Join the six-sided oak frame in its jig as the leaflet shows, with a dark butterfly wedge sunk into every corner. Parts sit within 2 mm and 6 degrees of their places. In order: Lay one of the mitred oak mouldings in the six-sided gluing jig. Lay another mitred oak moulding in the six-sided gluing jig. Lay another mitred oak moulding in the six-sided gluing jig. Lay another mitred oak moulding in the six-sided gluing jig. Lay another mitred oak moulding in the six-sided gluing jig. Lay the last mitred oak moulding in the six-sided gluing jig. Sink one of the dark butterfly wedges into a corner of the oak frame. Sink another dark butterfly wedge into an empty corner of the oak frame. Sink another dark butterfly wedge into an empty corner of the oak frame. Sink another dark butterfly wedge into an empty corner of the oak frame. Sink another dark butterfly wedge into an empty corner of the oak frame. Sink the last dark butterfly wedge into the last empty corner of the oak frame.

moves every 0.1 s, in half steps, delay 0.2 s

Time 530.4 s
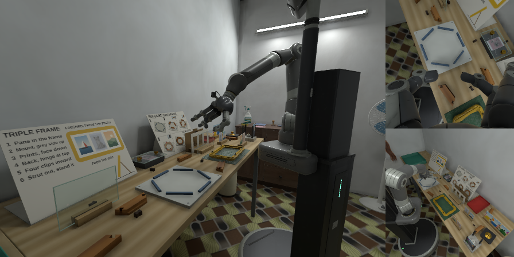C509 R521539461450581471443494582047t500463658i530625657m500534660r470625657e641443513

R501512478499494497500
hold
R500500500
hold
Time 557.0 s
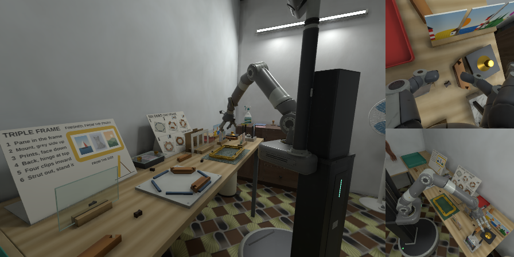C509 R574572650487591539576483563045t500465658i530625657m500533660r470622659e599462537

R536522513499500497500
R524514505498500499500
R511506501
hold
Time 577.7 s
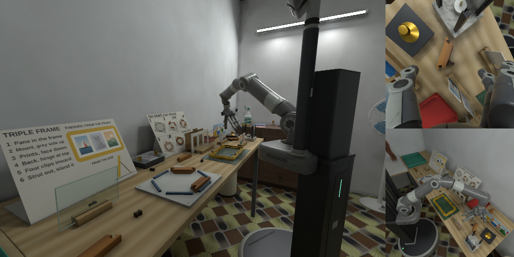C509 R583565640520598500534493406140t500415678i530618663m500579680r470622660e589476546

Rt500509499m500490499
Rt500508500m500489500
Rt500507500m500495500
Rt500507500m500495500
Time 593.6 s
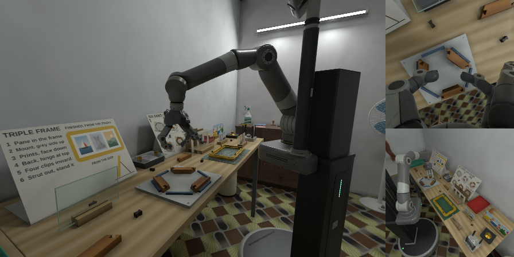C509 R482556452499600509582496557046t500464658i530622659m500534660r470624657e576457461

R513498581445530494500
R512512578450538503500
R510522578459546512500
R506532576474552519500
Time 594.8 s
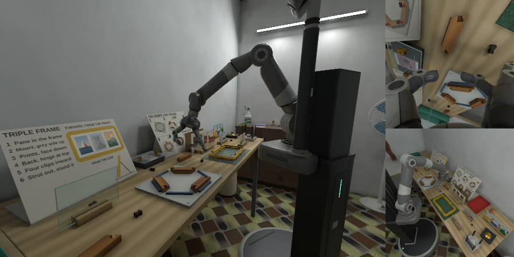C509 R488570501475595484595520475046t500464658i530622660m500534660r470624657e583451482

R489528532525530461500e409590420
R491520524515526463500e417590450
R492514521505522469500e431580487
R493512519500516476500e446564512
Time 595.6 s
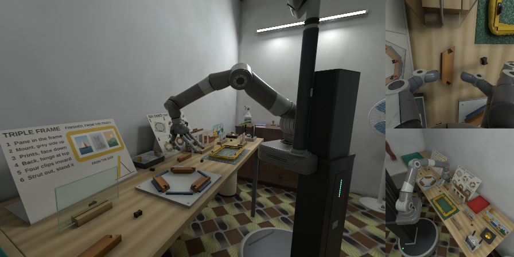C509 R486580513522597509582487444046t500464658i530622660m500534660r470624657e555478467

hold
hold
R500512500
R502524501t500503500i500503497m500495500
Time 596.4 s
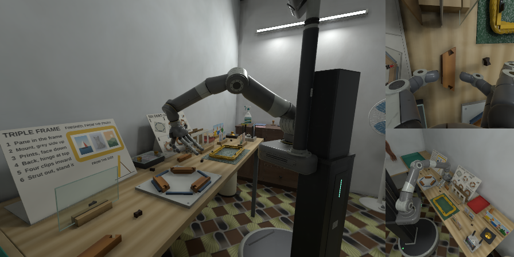C509 R486585514525597508580485442042t500466658i530621660m500530660r470624657e552482468

R504510497t500504500i500504497m500497500r500500499e501504489
R503506499t500501499m500497499r500500499e501502494
R502506501t500503499i500501499m500494498r500498502
R503508499t500499500i500502498m500499500r500503497
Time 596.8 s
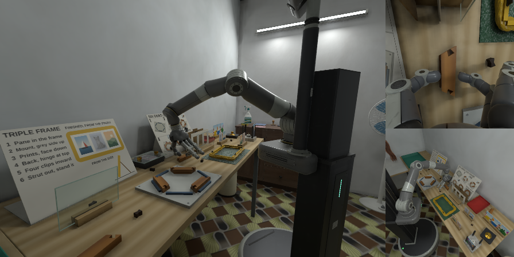C509 R487589513524597508580485442035t500469658i530621660m500527659r470624658e551484465

Rt500502499i500498501m500497499r500503497
Rt500505498i500494505m500494498r500498501
Rt500505499i500492506m500494499r500494505
Ri500492506r500494504
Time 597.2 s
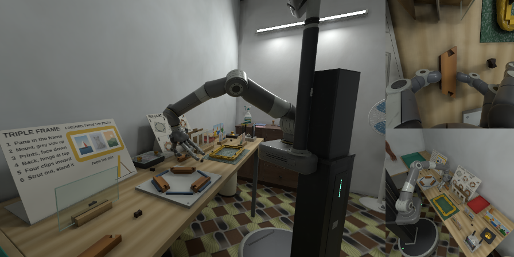C509 R487590513525597509580485442031t500470657i530623658m500524659r470620661e551485464

Ri500492506m500497500
Rt500504499i500492505m500495498
Ri500492505r500495503
Ri500493504m500494498r500493504
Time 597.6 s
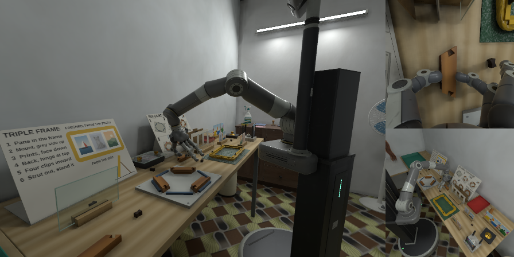C509 R487590513524597508580485442027t500472657i530614665m500522659r470612667e551485464

hold
R500498500t500505499i500496502m500493498r500494503
R501486498502496505500t500506498i500496502m500492497r500495503
R504472495503492508500t500507498i500495503m500491497r500495503
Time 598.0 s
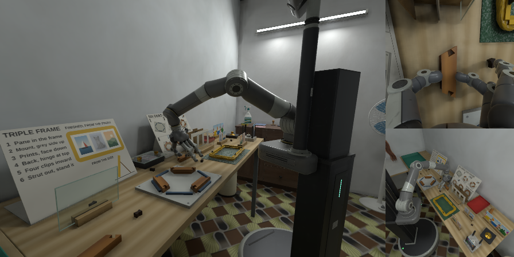C509 R487590513524597508580485442026t500472657i530605671m500522659r470606670e551485464

R510462487504486515500i500495503m500489495r500495503e540454466
R516462481507480523500i500495503r500495502
R526466468508474530500
R533468462508468535500t500507497i500497501r500497501
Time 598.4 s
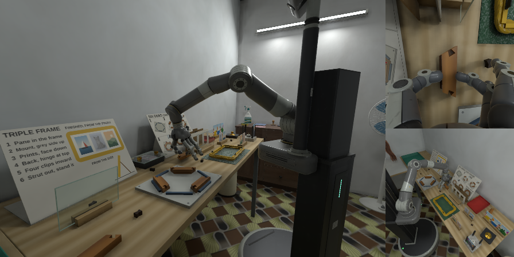C509 R488585512517598511585491447026t500473658i530600674m500522660r470600674e556478460

R536470455509464537500
R538472447506462538500
R539474436505458536500
R537478427503454530500
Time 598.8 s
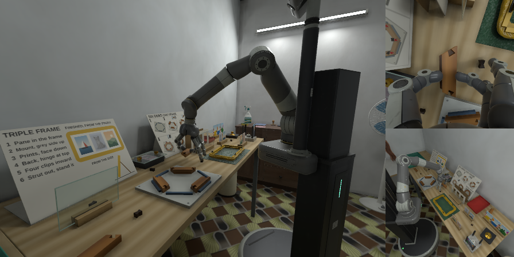C509 R494578504488598518593517469026t500473658i530595676m500522660r470596675e577459453

R534486412504452520500
R532494403505452509500
R529502396507456494500
R525506395508460482500e511498490
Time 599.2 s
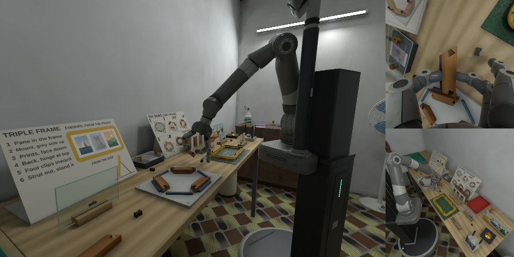C509 R501574487461591512592539502026t500473658i530595676m500522660r470596675e600445460

R521510399513466473500e489508481
R517512413516474466500e469518472
R511514425520482463500e454528467
R505514438519490465500e445534466
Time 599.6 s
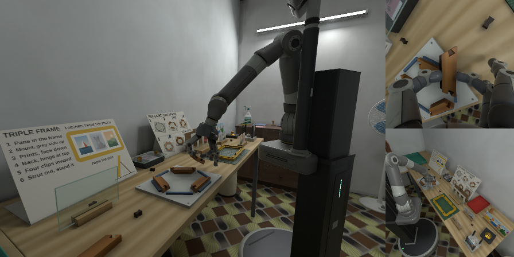C509 R507575465468595507590528533026t500473658i530595676m500522660r470596675e603444458

R501514450517494468500e447536462
R501514461515496474500
R500512471512498479500
R499508478509498485500
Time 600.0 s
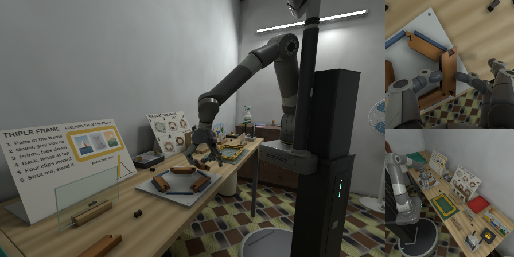C509 R509578450492598519590499545026t500473658i530595676m500522660r470596675e593451450

R499504488
R499502497501500498500
hold
R500500500
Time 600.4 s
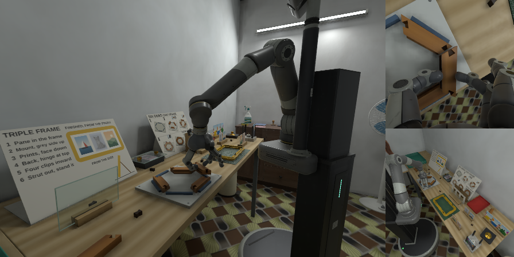C509 R510580446503597526588485545026t500473658i530595676m500522660r470596675e587457444

hold
R502502501
R503506499
R501510498
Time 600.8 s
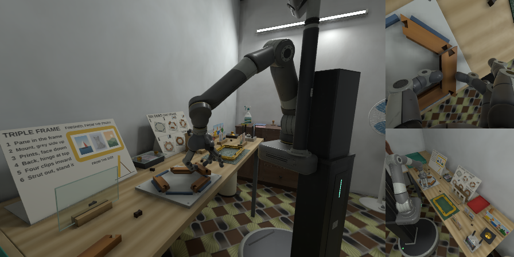C509 R510580446503597526588485545026t500473658i530595676m500522660r470596675e587457444

R500510500
R498510499
R498510499
R496508498
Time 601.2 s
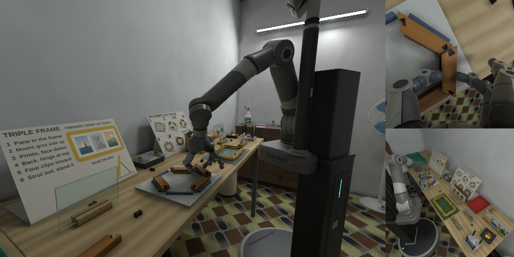C509 R510582445503597526588485545026t500473658i530595676m500522660r470596675e586457443

R496508498
R496508498
R498508499
R500508500
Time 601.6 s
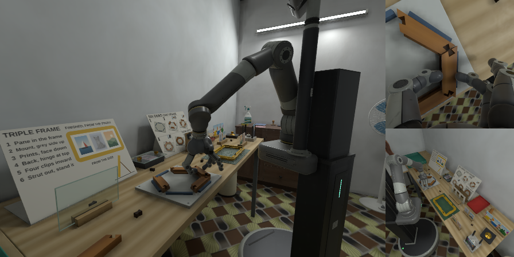C509 R509584445503597526588485545026t500473658i530595676m500522660r470596675e585459442

R503510499
R503508499
R500506500
R500504500
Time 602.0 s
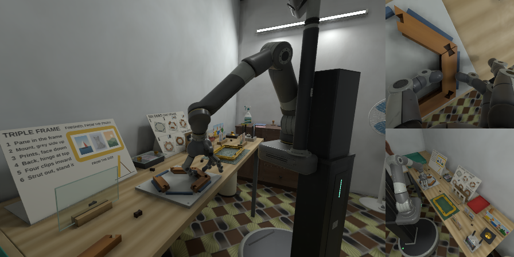C509 R509586445503597526588485545026t500473658i530595676m500522660r470596675e584459442

hold
hold
R500500500
hold
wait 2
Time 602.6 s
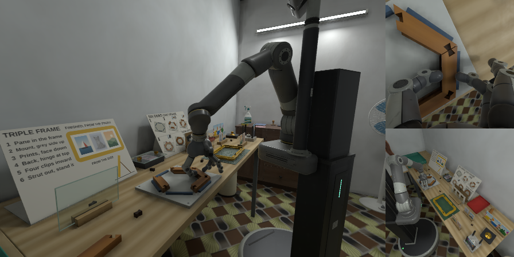C509 R509587445503597526588485545026t500473658i530595676m500522660r470596675e584460442

Rt500504499m500492497
Rt500501499m500498499
Rt500499500m500501500
Rt500497500m500503500
Rt500496500m500504500
Rt500494500i500504498m500506500r500504498
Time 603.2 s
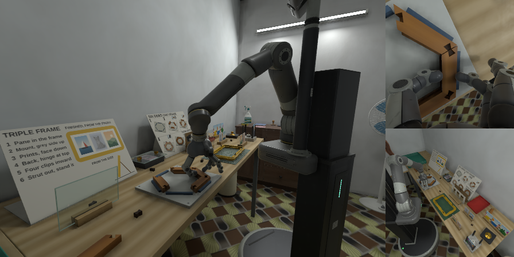C509 R509587445503597526588485545027t500472658i530595676m500523660r470596675e584460442

Rt500496500i500514492m500505500r500514492
Rt500498500i500517491m500504500r500517491
Ri500520487r500520487
Ri500515489r500515489
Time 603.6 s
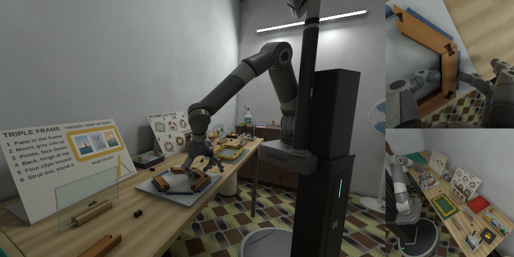C509 R509587445503597526588485545038t500468658i530604671m500528660r470604671e584460442

Rt500497500i500511492m500503500r500511492
R500498500m500503500
R502492501t500498500i500503498r500503498
R502478501
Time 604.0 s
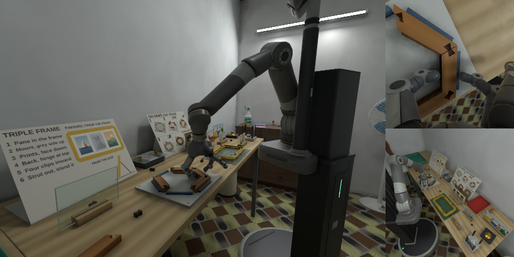C509 R509587445503597526588485545042t500466658i530623658m500531660r470623658e584460442

R500460500
R500440500
R500428500500498500500e524470533
R500420496496494503500e526466543
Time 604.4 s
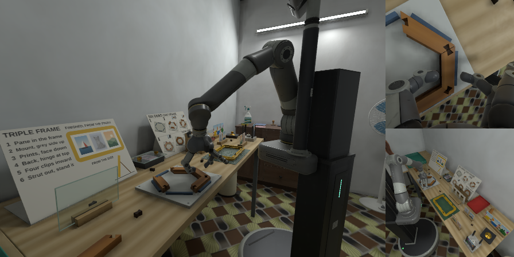C509 R509580445503597526588485545045t500465658i530625657m500533660r470625657e586458443

R497428483491488505500t500499500m500501500
R494470451477476507500
R491508425465466508500
R486516416461464513500
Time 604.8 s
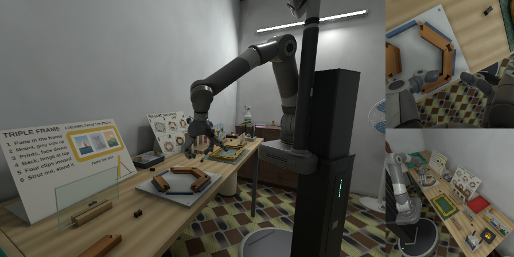C509 R508565439497599517583493556046t500465658i530625657m500533660r470625657e593450452

R484508415458464518500t500499500
R481500414459464523500
R476490416461466526500
R470480418463468531500
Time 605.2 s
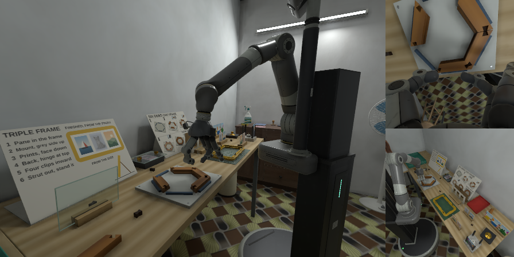C509 R505567422486598489566517573046t500464658i530625657m500534660r470624657e594448457

R465468424467472538500
R459456437472476542500
R458452449480482543500
R458454472489490543500
